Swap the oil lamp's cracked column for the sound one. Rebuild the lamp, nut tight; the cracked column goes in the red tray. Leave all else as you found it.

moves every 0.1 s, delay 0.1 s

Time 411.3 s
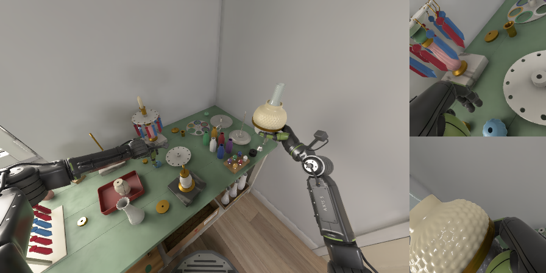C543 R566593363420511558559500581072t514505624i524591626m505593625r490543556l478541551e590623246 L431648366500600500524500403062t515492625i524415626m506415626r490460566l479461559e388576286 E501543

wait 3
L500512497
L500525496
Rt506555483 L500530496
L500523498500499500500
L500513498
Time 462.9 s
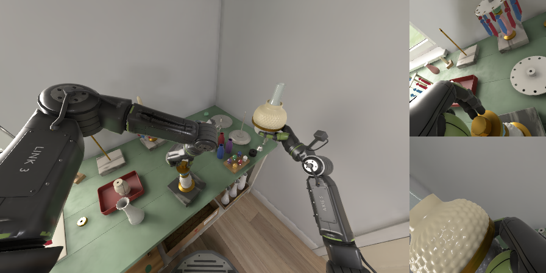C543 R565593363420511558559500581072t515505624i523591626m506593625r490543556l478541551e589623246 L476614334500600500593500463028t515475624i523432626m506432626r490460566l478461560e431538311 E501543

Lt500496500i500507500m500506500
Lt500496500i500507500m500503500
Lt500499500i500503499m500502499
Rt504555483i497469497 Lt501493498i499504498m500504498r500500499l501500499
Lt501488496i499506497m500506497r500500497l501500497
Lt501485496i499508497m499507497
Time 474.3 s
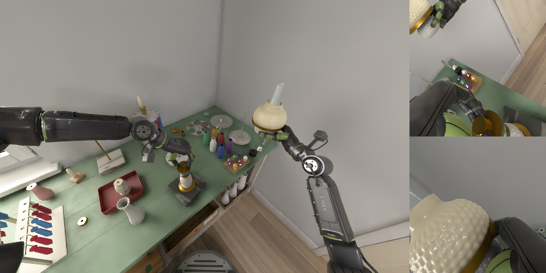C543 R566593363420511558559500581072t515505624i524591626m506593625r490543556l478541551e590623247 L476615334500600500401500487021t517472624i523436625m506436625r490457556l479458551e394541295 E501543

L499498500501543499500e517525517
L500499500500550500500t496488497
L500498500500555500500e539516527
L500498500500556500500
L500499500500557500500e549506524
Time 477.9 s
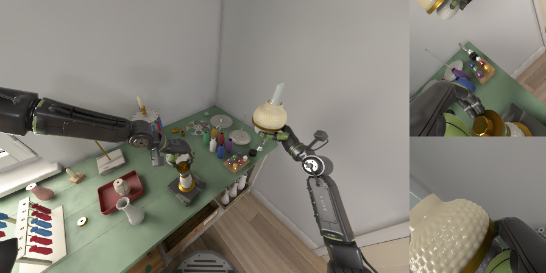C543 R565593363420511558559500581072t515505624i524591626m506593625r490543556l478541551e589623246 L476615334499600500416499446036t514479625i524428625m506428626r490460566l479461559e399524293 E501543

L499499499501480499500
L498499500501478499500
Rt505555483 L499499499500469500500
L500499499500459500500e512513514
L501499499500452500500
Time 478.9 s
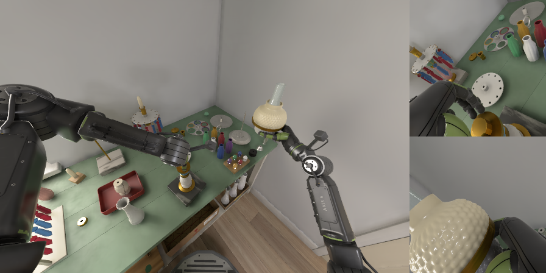C543 R565593363420511558559500581072t515505624i524591626m506593625r490543556l478541551e589623246 L476614334500600501538500408036t514479625i524428625m506428626r490460566l479461559e415537306 E501543

L499499498499464501500
L499499498500483500500
hold
L498499498500500500500
hold
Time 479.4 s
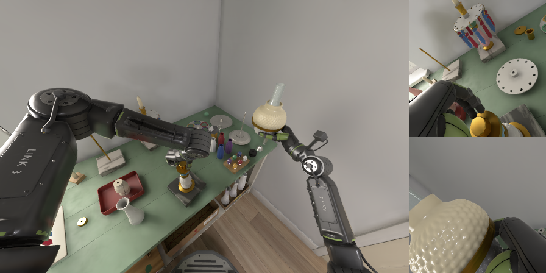C543 R565594362420511558559500581072t515505624i524591626m506593625r490543556l478541551e589623246 L476615334500600500579500439036t514479625i524428625m506428626r490460566l479461559e426540310 E501543

Lt501494500i500505500m500506500
hold
Lt500494500i500505500m500506500
Lt500495500i500505500m500506500
Lt500498500i500505500m500501500
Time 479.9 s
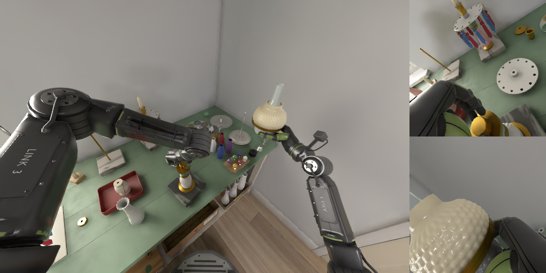C543 R565594363420511558559500581072t515505624i524591626m506593625r490543556l478541551e589623246 L476615334500600500579500439025t515473625i524433625m506433626r490460566l479461559e426540311 E501543

Lt500500499i500505500
hold
Lt500493498i499502499m500505498
Lt501488498i499504499m500507498r500500497l500500498
Lt500491499i499502499m500505499
L499499498500510500500t501491498i500503499m500505498r500500497l501500497
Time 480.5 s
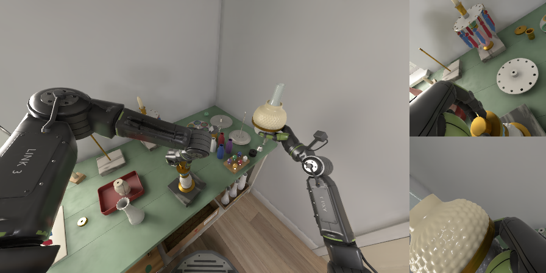C543 R565594363420511558559500581072t515505624i524591626m506593625r490543556l478541551e589623246 L476615334500600500579500439021t515472624i524436626m506435626r490460564l479461558e426540311 E501543

L499499499500529500500t501490498i499505499m500506498r500500497
L498499499500544499500t500489497i499506498m500507497r500500497l501499498e469490488
L498499499500551499500r500500497l500500498
L499499499501552499500t500487497r500500497l500500498e457493480
L499499499501553499500t500486496m500507498l500500498
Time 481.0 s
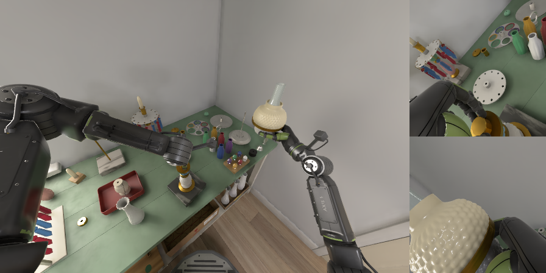C543 R565593363420511558559500581072t515505624i524591626m506593625r490543556l478541551e589623247 L476615334500600500515500401021t516472625i523437625m506435625r490460560l479460554e410536304 E501543

L499498499501552500500t500484496i499506499r500499497l500499498e459495475
L498499499501551500500l500499498
L498499499500545499500i499506498
L499499500500533499500t499485496i499507498m500508497r499499499l500499499e492489490
L499499500500524499500e503483496
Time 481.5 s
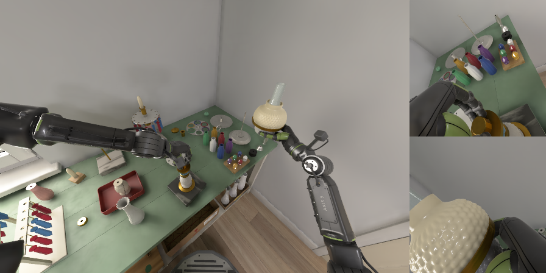C543 R566593363420511558559500581072t515505624i524591626m506593625r490543556l478541551e590623247 L477615333499600500437499423020t516471625i523437625m506435626r490459557l479459552e396532294 E501543

L499499500500520499500e509479499
L499499500500519499500r500498499
L499499500500519500500e509487501
L499499501501519500500e499506501
L500499501501519500500
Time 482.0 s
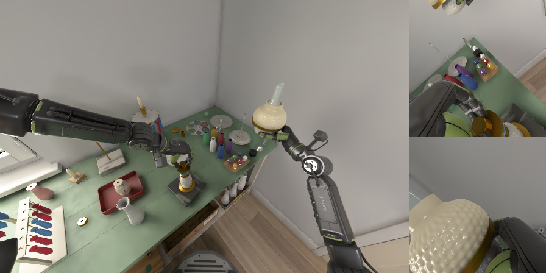C543 R565593363420511558559500581072t515505624i524591626m506593625r490543556l478541551e589623247 L476615334500600500415500448020t516472625i524437626m506436626r490457556l478458551e399525294 E501543

L499499500500520500500e483537501
L499499500500520499500e484542501
L499498501500520499500e489537501
L499498501500526500500e497539505
L499498500500538500500t497485496m500506498
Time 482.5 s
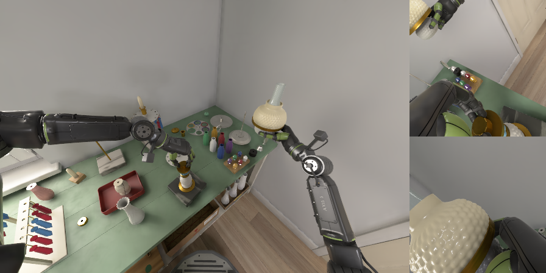C543 R566593363420511558559500581072t515505624i524591626m506593625r490543556l478541551e590623247 L477615334499600500401499488020t517472625i524437626m506436625r490457556l478458551e393544295 E501543

L499499500500546499500
L500499501500551499500
L500499500500551499500
L500499500500547500500e538506523
L500499500500535500500
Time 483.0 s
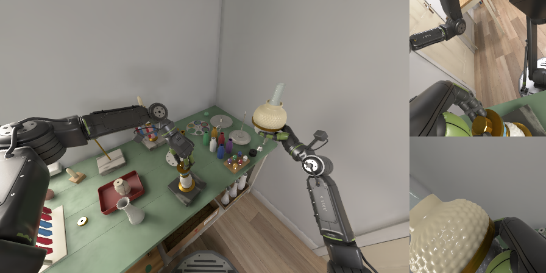C543 R566593363420511558559500581072t515505624i524591626m506593625r490543556l478541551e590623247 L476615334500600500427500568020t517471625i524436626m506435626r490457556l478458551e407554304 E501543

L500498500500519500500
Lt495486496m500508497
L500499499
hold
L500499499500505500500
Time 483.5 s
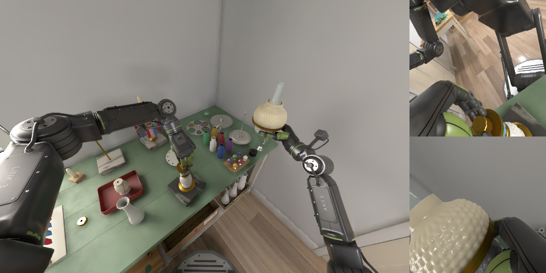C543 R566592363420511558559500581072t515505624i524591626m506593625r490543556l478541551e590623247 L476614334501600500439500579020t517471625i524435626m506435626r490457556l478458551e411554306 E501543

L500499499500516500500
L501499499500523501500
L501499499500524501500
L500499499500519500500e520498508
L500499499500510500500t494487495i499509497
